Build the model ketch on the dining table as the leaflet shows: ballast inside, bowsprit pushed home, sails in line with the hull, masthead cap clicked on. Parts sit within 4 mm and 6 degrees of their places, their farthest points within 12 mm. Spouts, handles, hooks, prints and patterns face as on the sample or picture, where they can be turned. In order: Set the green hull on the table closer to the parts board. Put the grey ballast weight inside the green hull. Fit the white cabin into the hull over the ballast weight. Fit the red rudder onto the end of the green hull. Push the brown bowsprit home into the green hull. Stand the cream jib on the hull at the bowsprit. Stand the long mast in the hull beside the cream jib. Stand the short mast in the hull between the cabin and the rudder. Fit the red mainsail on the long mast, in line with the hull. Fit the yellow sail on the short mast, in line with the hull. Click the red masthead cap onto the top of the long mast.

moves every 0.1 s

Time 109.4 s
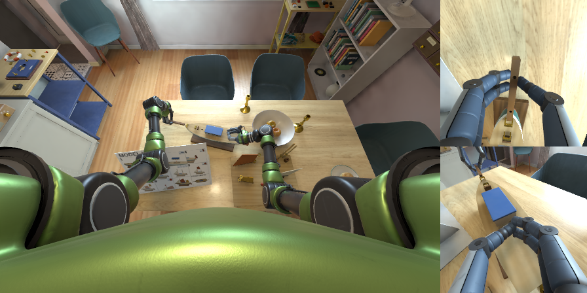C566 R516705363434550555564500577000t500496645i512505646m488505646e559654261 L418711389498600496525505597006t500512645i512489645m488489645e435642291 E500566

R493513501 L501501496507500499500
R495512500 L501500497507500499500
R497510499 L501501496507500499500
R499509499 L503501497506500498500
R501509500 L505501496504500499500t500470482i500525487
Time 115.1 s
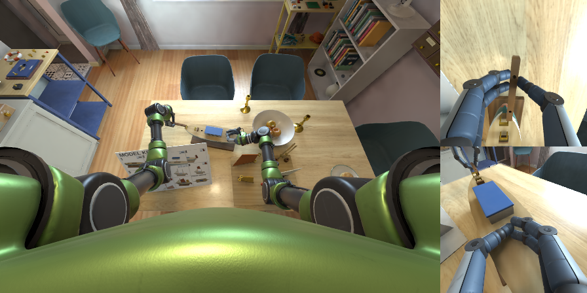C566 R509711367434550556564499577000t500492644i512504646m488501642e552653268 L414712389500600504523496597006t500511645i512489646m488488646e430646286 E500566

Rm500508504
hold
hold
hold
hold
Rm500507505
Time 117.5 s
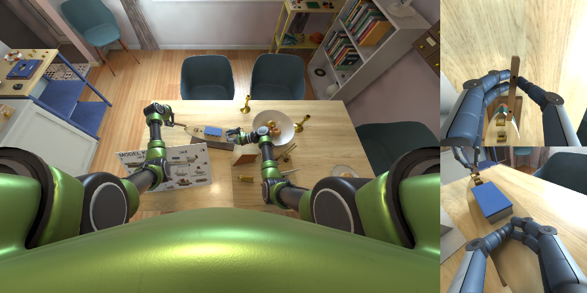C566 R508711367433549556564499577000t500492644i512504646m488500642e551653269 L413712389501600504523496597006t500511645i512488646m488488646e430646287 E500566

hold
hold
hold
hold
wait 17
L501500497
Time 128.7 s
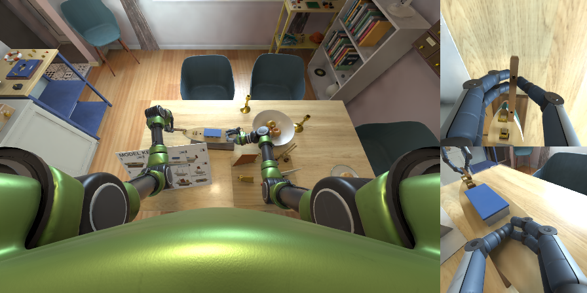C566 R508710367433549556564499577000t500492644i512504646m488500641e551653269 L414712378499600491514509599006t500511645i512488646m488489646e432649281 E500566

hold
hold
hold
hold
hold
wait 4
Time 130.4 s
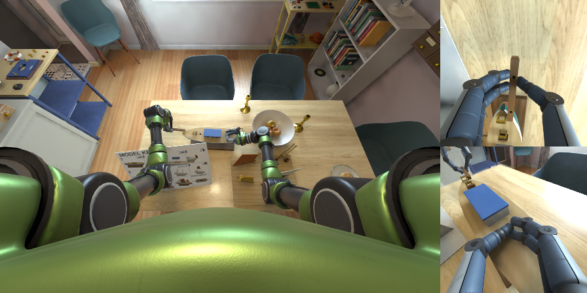C566 R508710367433549556564499577000t500492644i512504646m488499641e551653269 L412712378499600491514509599006t500511645i512488646m488488646e431648282 E500566

L495500501
hold
hold
L501499500
hold
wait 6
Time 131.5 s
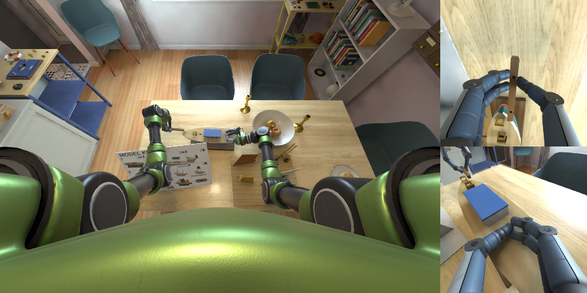C566 R508711367433549556564500577000t500492644i512504646m488499641e551653269 L410712379499600491514509599006t500511645i512488646m488488646e430648283 E500566

hold
hold
hold
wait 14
L502499499
L501499497500499500500
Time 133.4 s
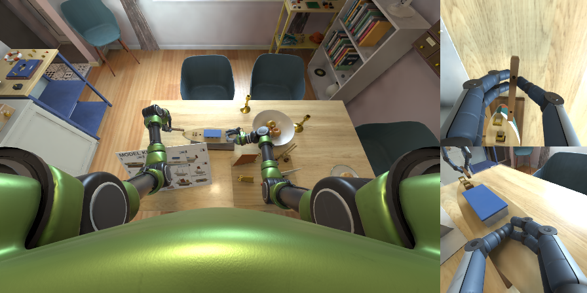C566 R508711367433549556564500577000t500492644i512504646m488499641e551653269 L410712379499600491514509599006t500511645i512488646m488488646e431648283 E500566

L501499495
Rm500510505 L501500493500498500500
Rt500501500 L501500492
L501499492500498500500i500527485
L501499493501498500500
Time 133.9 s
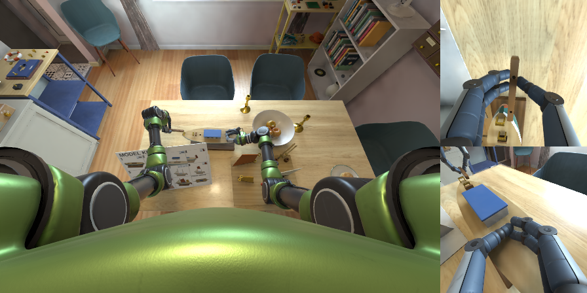C566 R508711367433549556564500577000t500491644i512504646m488499641e551653269 L410712376499600492512508599006t500511645i512488646m488488646e431649280 E500566

L501499493
L501500493501498501500
L501500493
L501499493500498501500
L501499493500498500500
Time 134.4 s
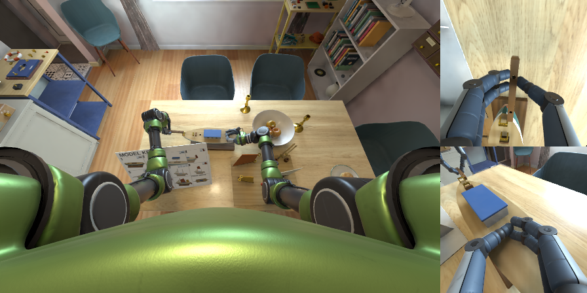C566 R508711367433549556564500577000t500491644i512504646m488499641e551653269 L410712374499600493509507599006t500511645i512488646m488488646e432650277 E500566

L502499493
L504500494500499500500
L506499496
L508499498
L509500499500500499500
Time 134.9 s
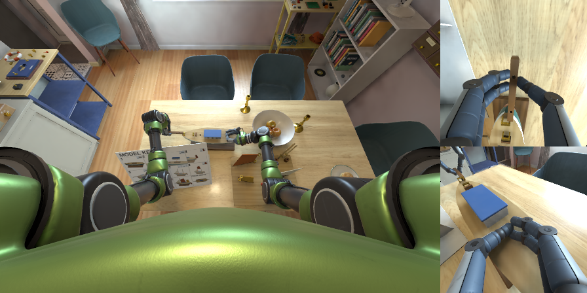C566 R515709367433549556564499577000t500491644i512504646m488499641e559651269 L418710371499600493507507599006t500511645i512488646m488488646e440649274 E500566

L511500500
L511500500
hold
hold
hold
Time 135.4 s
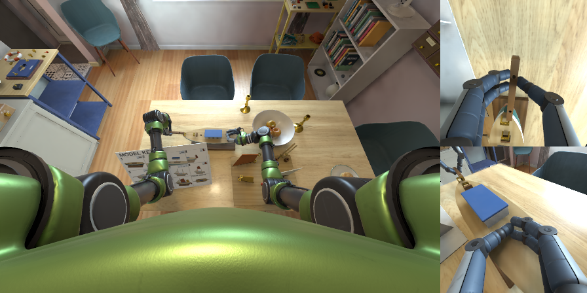C566 R516709367434550556564499577000t500492644i512504646m488501641e559651269 L419710371499600493507507599006t500511645i512488646m488488646e440649274 E500566

hold
Rm500507505
hold
hold
Rt500501500
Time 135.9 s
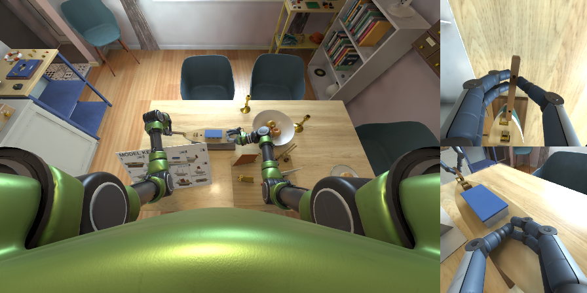C566 R516709367434550556564499577000t500492644i512504646m488501641e559651268 L419710371499600493508507599006t500511645i512488646m488488646e441649274 E500566

hold
hold
Rt500502499 L504500500
L501500501
L498500502
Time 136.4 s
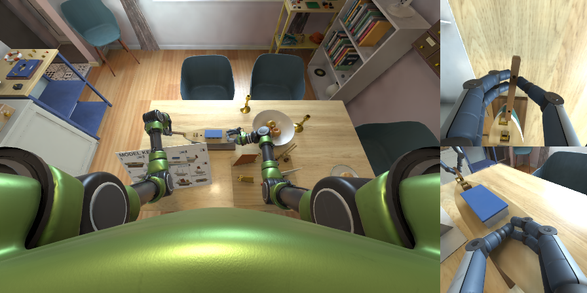C566 R516709367434550556564499577000t500493644i512504646m488501642e559651268 L419710371499600493508507599006t500511645i512488646m488488646e440649275 E500566

L496500502
hold
hold
hold
hold
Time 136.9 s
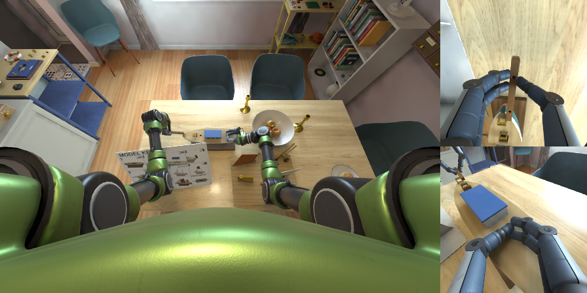C566 R508711367433549556564499577000t500492644i512504646m488500642e551653269 L410712372500600493508507599006t500511645i512488646m488488646e432651276 E500566

hold
hold
hold
hold
hold
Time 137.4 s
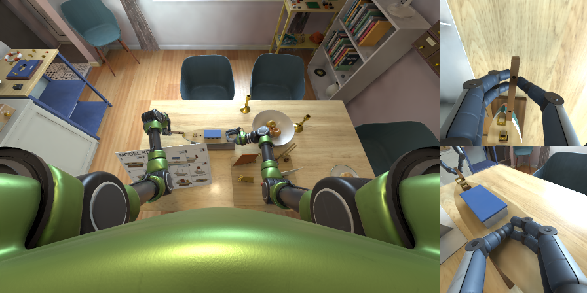C566 R515709367433549556564499577000t500492644i512504646m488499642e559651269 L418710372500600493508507599006t500511645i512488646m488488646e440649275 E500566

Rt500501500
hold
hold
hold
Rt500502499
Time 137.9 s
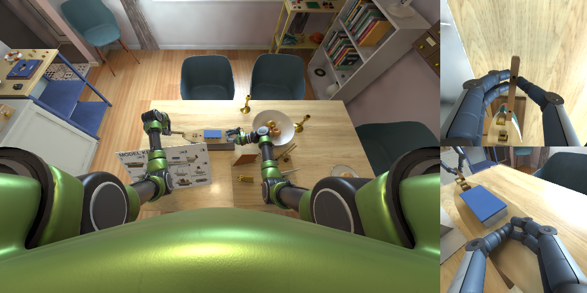C566 R515709367433549556564499577000t500492645i512504646m488499641e559651269 L418710372500600493508507599006t500511645i512488646m488488646e440649275 E500566

hold
hold
hold
hold
hold
Rt500501499
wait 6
Rm500510505
hold
hold
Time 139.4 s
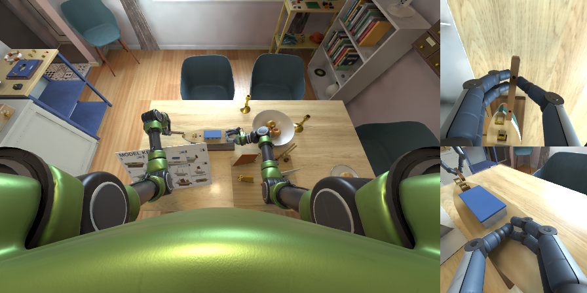C566 R515709367433549556564500577000t500491644i512504646m488498641e559651269 L418710372500600493508507599006t500511645i512488646m488488646e440649275 E500566

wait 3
L501499498500499500500
Rm500511505 L501499496500498500500
L501500494500497500500
L501500494
L501500493500498500500
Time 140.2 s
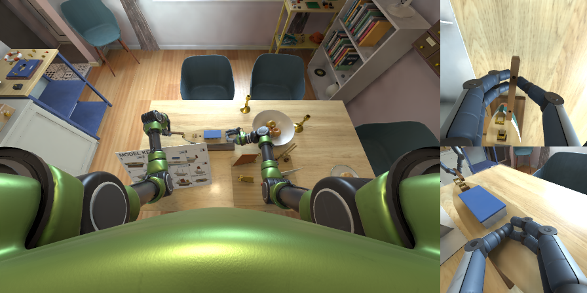C566 R515709367433549556564500577000t500491644i512504646m488498641e559651269 L418710370500600493505507600006t500511645i512488646m488488646e440649274 E500566

Rt500501500 L501500493500498500500
L501500493500497501500
L501499494
L501499494500498501500
L501499494500498500500
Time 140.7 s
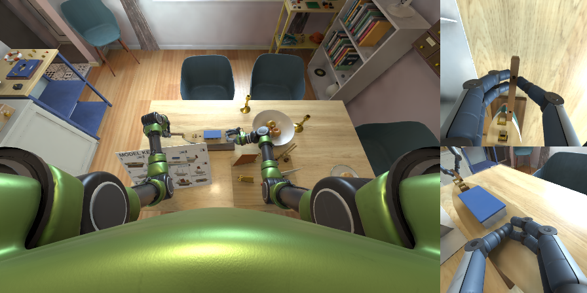C566 R515709367433549556564500577000t500491645i512504646m488498641e559651269 L417710368500600493502507600006t500511645i512488646m488488646e441650271 E500566

L501500494500498500500
L502500494500498500500
L504500495500498501500
L506500497
Rt500501499 L507499498
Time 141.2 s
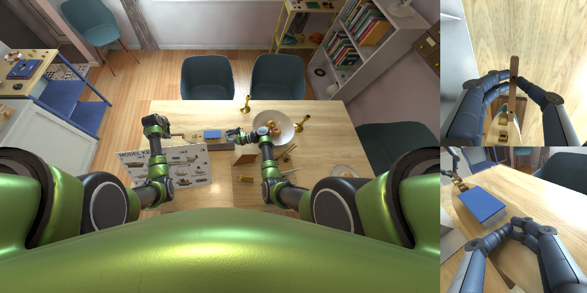C566 R508710367433549556564500577000t500491645i512504646m488499641e551653269 L410712366500600493499507600006t500511645i512488646m488489646e434653269 E500566

L508499499500500499500
L509498499
L508498500
hold
hold
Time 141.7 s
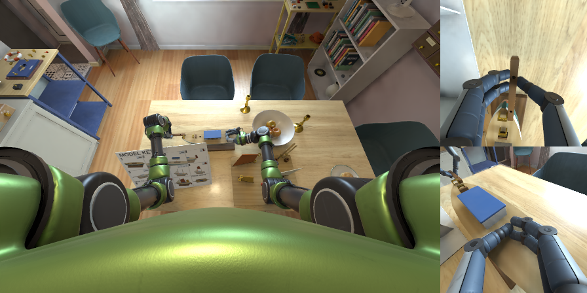C566 R508710367433549556564500577000t500491644i512504646m488499641e551653269 L413712366501600493499507600006t500511645i512488646m488488646e434653269 E500566

hold
hold
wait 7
Lt500470482i500526486m500526486
hold
hold
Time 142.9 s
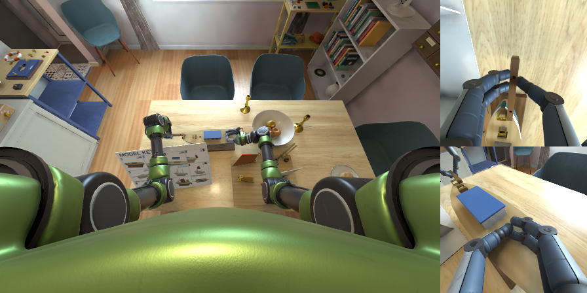C566 R515709367433549556564500577000t500491644i512504646m488498641e559651269 L420710366501600493499507600006t500511645i512488646m488488646e442651269 E500566

hold
hold
L497500501
L493500502
L491499502
Rm500511505 L491499503
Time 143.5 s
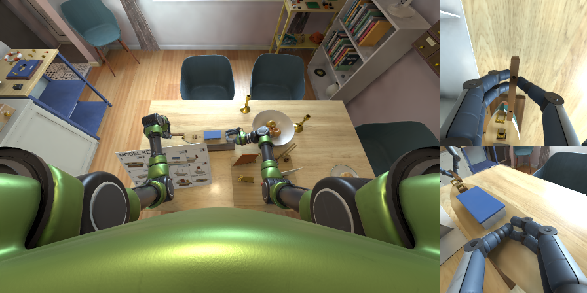C566 R515709367433549556564500577000t500491644i512504646m488498641e559651269 L418710366501600493499507600006t500511645i512488646m488488646e441651270 E500566

hold
hold
hold
hold
hold
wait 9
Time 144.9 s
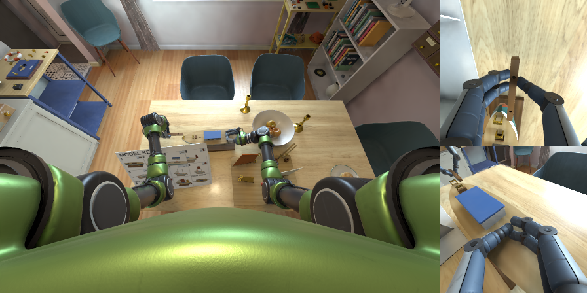C566 R515709367433549556564500577000t500491644i512504646m488498641e559651269 L417710367501600493499507600006t500511645i512488646m488488646e441650270 E500566

hold
hold
hold
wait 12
L501499499
L501499497
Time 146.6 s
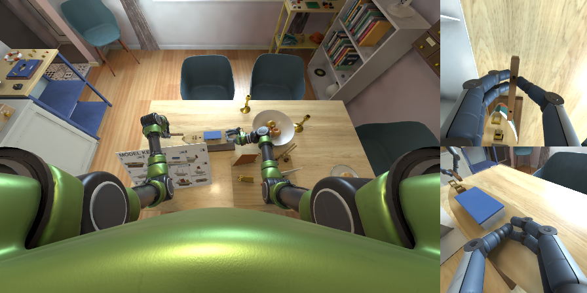C566 R515709367433549556564500577000t500491644i512504646m488498641e559651269 L417710367501600493499507600006t500511645i512488646m488488646e441650270 E500566

L501499495501499500500
L502499493
L502499493
L502499493
L502499493500499500500
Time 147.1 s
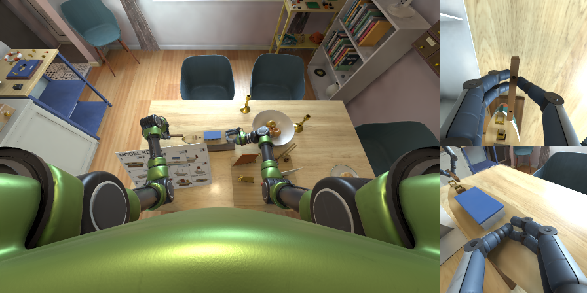C566 R515709367433549556564500577000t500491644i512504646m488498640e559651269 L417710364501600494498506600006t500511645i512488646m488488646e441651268 E500566

L502499493
L502499493500499501500
L502499493501499501500
L502499493
L502499493
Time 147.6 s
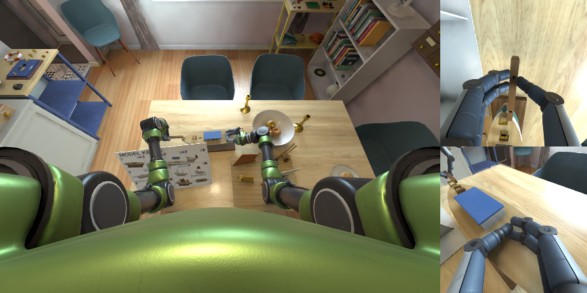C566 R515709367433549556564500577000t500491644i512504646m488498640e559651269 L417710361500600495496505600006t500511645i512488646m488488646e442652265 E500566

L502499494500499501500
L504499496
L506500497500499500500
L507500499
L509500499
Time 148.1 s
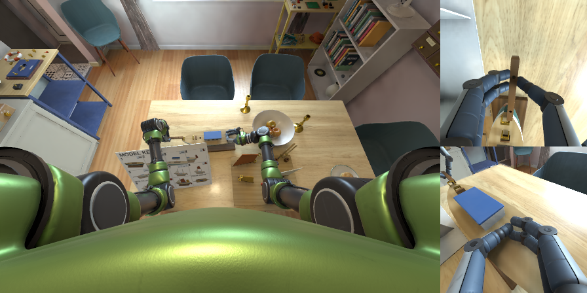C566 R515709367433549556564500577000t500491644i512504646m488498640e559651269 L418710360500600495495505600006t500511645i512488646m488488646e443652263 E500566

L510500500500500499500
L510500500500500498500
hold
hold
hold
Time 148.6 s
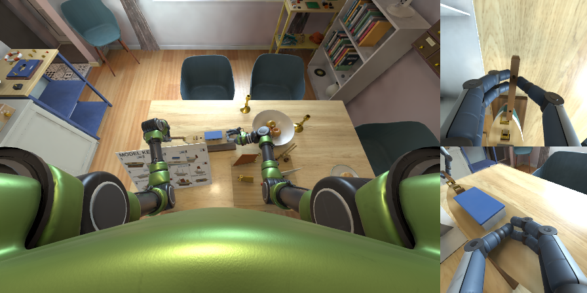C566 R516709367434550556564499577000t500491644i512504646m488500641e559651269 L419710360501600495495505600006t500511645i512488646m488488646e443652263 E500566

Rt500501500 L506500500
hold
Rm500508505
Rt500501500
hold
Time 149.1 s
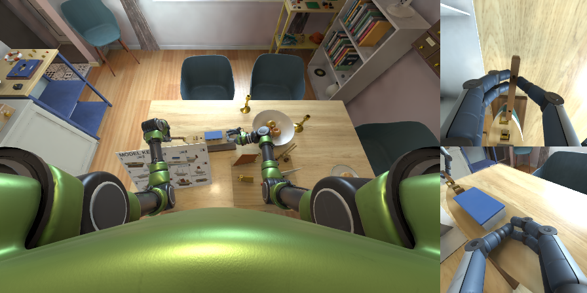C566 R516709367434550556564499577000t500492644i512504646m488501641e559651269 L419710360501600495495505600006t500511645i512488646m488488646e443652263 E500566

hold
hold
Rt500501500
Rm500507505
Li500525487m500527485
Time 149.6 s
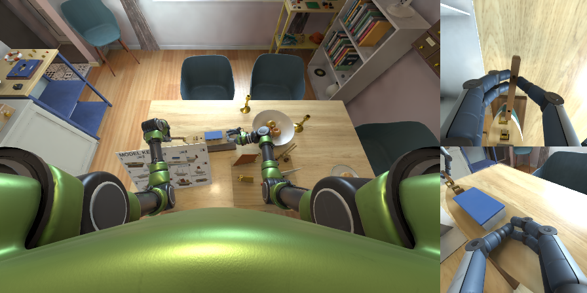C566 R516709367434550556564499577000t500492644i512504646m488501641e559651269 L419710360501600495496505600006t500511645i512488646m488488646e443652263 E500566

hold
Rt500502500
hold
L503500501
Rt500501499 L500500502
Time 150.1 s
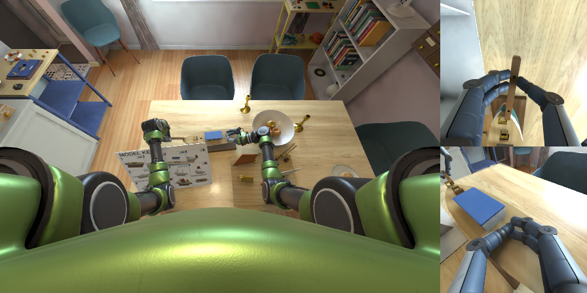C566 R516709367434550556564499577000t500493645i512504646m488501641e559651269 L419710360501600495496505600006t500511645i512489646m488488646e443652263 E500566

L498500503
Rt500501499 L497500502
Rm500507505 L497500501
hold
hold
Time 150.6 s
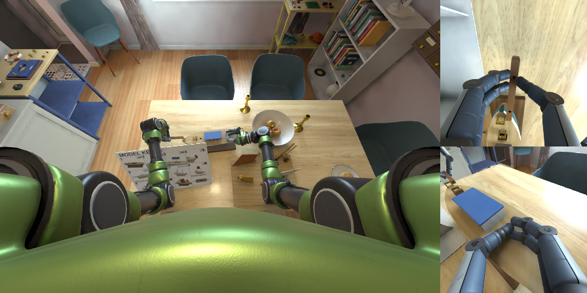C566 R511710364433549556564499577000t500492644i512504646m488499641e554652265 L414711358502600495496505600006t500511645i512488646m488488646e438653260 E500566

hold
hold
hold
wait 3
L500500500
hold
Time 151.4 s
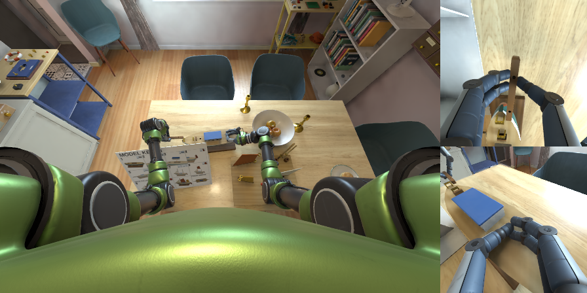C566 R515709367433549556564500577000t500492645i512504646m488498641e559651269 L418710361502600495495505600006t500511645i512488646m488488646e442652263 E500566

hold
hold
Rm500510505
hold
hold
L502499500
hold
Rt500501500
hold
Rt500501499
hold
hold
hold
Rm500511505
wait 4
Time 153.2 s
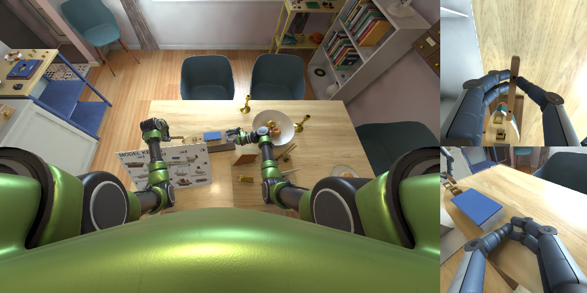C566 R515709367433549556564500577000t500491644i512504646m488498641e559651269 L418710361502600495495505600006t500511645i512488646m488488646e443652264 E500566

hold
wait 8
L501499499
L501499497500499501500
Rt500501500 L501499495500498501500
L502500494
